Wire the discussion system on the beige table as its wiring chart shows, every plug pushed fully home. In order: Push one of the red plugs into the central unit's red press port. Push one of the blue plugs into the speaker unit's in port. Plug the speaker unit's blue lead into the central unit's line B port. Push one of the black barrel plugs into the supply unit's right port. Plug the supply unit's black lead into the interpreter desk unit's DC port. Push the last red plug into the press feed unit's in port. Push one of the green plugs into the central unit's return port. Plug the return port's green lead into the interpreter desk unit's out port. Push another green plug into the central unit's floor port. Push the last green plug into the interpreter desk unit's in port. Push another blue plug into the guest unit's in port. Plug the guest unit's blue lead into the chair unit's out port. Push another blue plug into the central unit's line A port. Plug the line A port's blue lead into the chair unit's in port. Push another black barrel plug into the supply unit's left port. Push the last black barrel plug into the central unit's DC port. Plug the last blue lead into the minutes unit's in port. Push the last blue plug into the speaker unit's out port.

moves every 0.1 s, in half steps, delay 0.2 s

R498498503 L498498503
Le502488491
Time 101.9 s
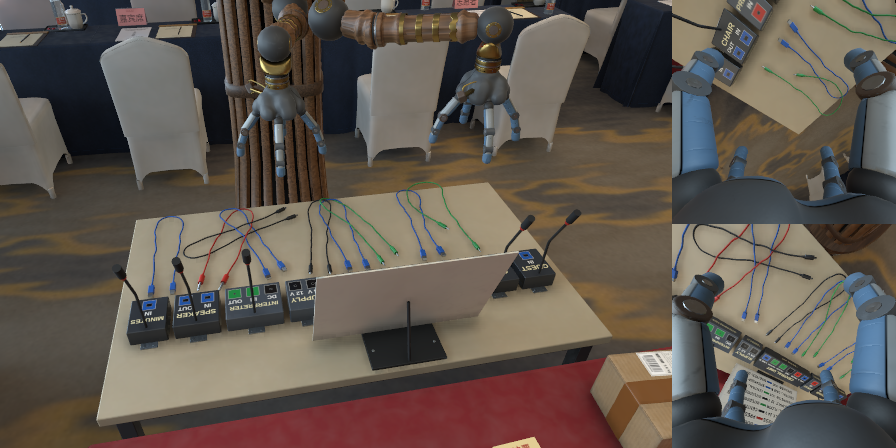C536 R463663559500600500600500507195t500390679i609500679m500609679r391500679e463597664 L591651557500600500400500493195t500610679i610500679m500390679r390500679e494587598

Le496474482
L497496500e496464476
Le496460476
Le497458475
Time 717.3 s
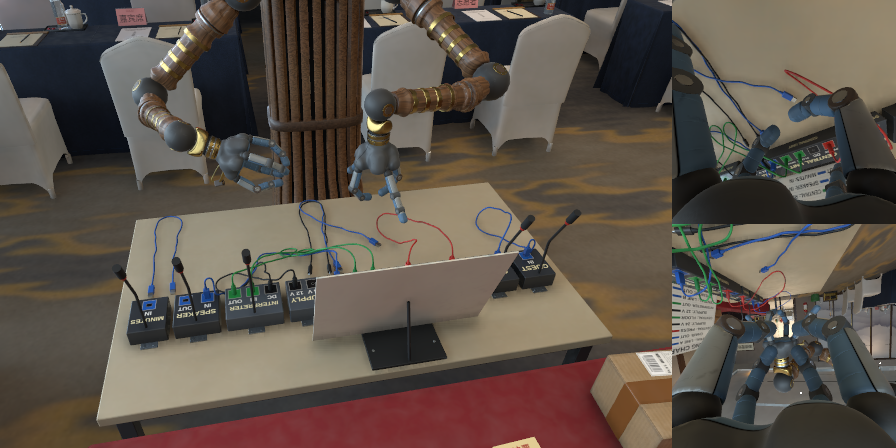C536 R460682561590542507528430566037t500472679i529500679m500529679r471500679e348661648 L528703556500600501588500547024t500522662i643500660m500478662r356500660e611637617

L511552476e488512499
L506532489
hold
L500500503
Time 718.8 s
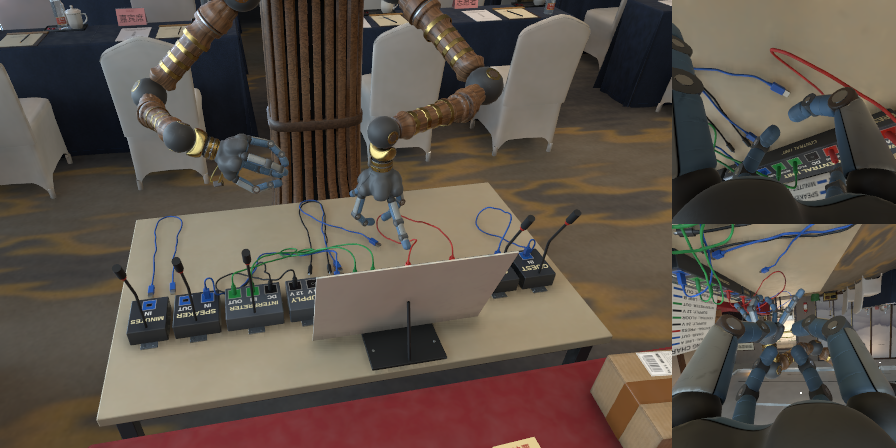C536 R460682561590542507528430566037t500472679i529500679m500529679r471500679e348661648 L529715548500600500587500549024t500522662i643500660m500478662r356500660e607641617

L444526548500468500500t500499499m500502499r497500497
L452546541500476500500t500495497i501500499m500508495r501500500e469538511
L460560535500484500500t500501501i504500496m500499501r498500498e471536510
L469564526499488502500t500497499i502500498m500504498r502500502e473536515
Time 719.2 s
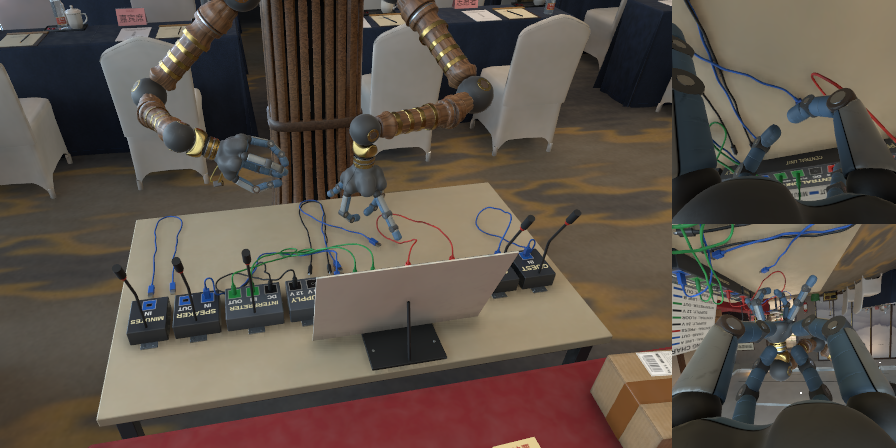C536 R460682561590542507528430566037t500472679i529500679m500529679r471500679e348661648 L516720560500600500572500569020t500519661i642500661m500480661r355500659e600651620

L477564520499490502500t500501503i505500495m500497504r498500498e475534516
L484554513500494500500t500499500i504500496m500502500r500500501e480524512
L491540511500498500500t500495497i501500499m500507496r506500505e487518507
L496520505t500501501i503500497m500499502r498500499e495508503
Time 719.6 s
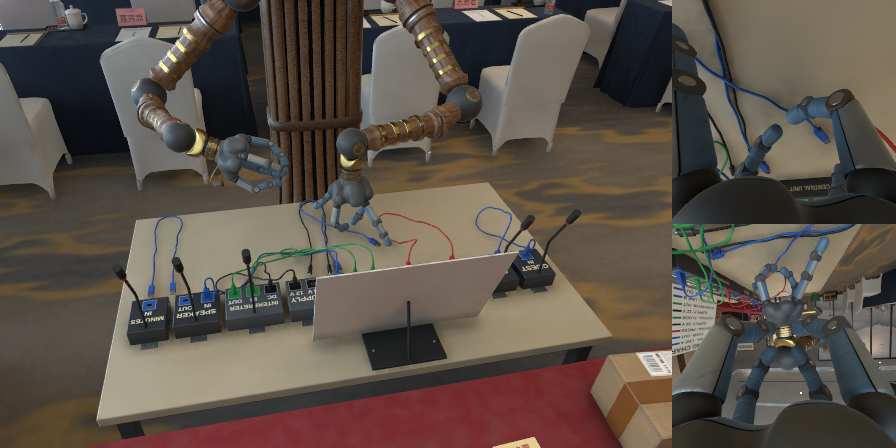C536 R460682561590542507528430566037t500472679i529500679m500529679r471500679e348661648 L509734564500600500566500575015t500518662i640500662m500482661r356500659e595658623

L500504503i507500494
hold
Lt500499502m500501502
Lt500497501m500503501
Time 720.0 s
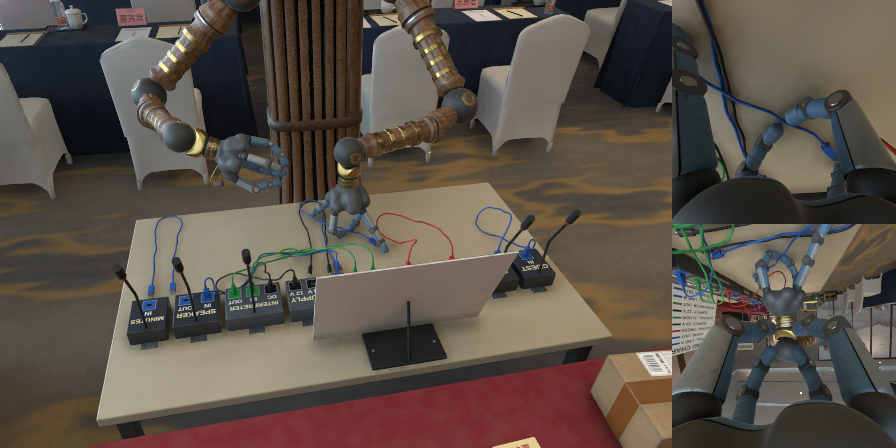C536 R460682561590542507528430566037t500472679i529500679m500529679r471500679e348661648 L508738565500600500565500576013t500517661i642500661m500484661r355500658e594659623

Lt500496501m500504501
Lt500496501m500504501
Lt500496501m500504501
Lt500496501m500504501
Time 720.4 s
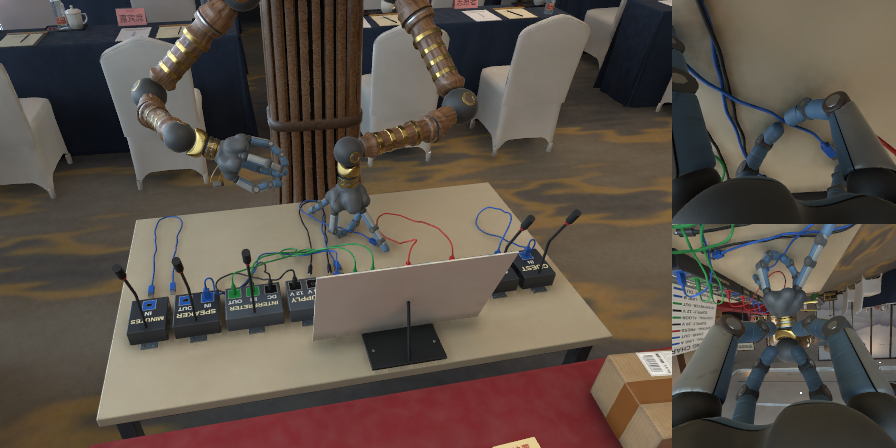C536 R460682561590542507528430566037t500472679i529500679m500529679r471500679e348661648 L508738565500600500565500576006t500513662i646500657m500487662r354500658e594659623

Lt500496500m500504500
Lt500495500m500505500
Lt500500499m500501499
Lt500495496i498500502m500509494r502500502
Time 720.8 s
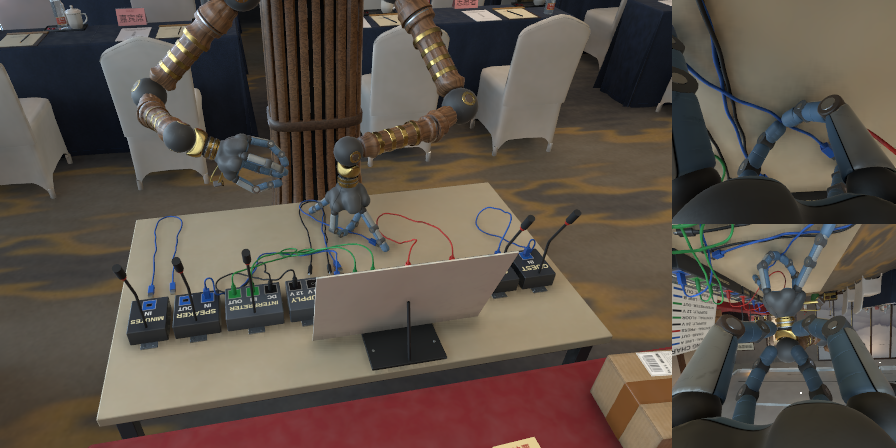C536 R460682561590542507528430566037t500472679i529500679m500529679r471500679e348661648 L508737565500600500565500576000t500509663i646500657m500490663r354500658e595658623

Lt500490492i494500505m500516488r506500505
Lt500487490i490500508m500520484r508500506
L502500504r508500506
L501486508i492500506r508500506
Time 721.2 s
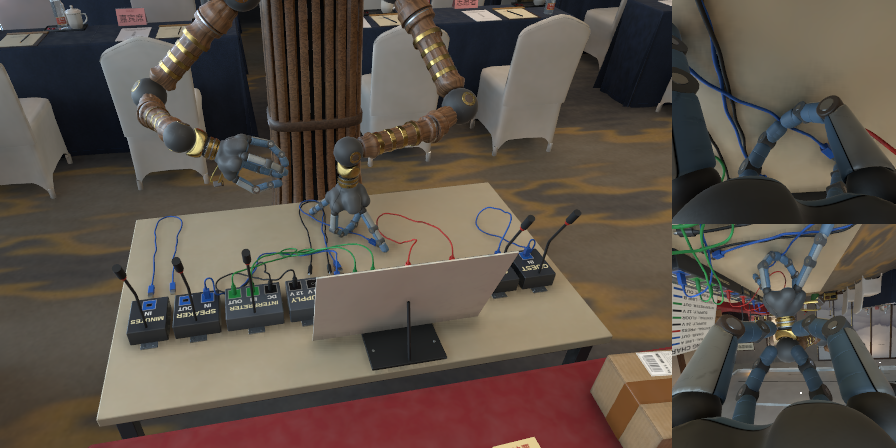C536 R460682561590542507528430566037t500472679i529500679m500529679r471500679e348661648 L508738565500600500565500576000t500507662i642500661m500493662r358500661e594659623

L499470514i492500506r508500506
L494460523i492500505r508500505
L493458535i492500505r508500505
L493456548i492500505r508500505
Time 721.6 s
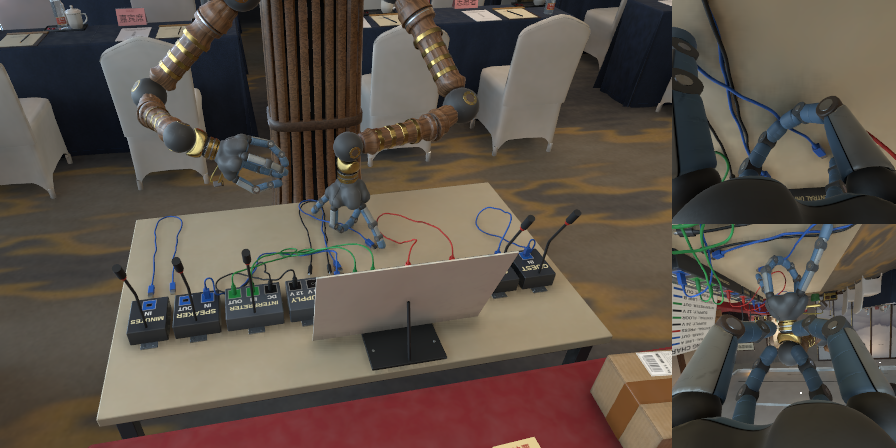C536 R460682561590542507528430566037t500472679i529500679m500529679r471500679e348661648 L507733568500600500565500576000t500507662i632500669m500493662r368500669e596658624

L494454556i492500505r508500505e514498508
L501452560i493500504r509500505e520496510
L510452561r506500503e525498517
L522454563e531496522
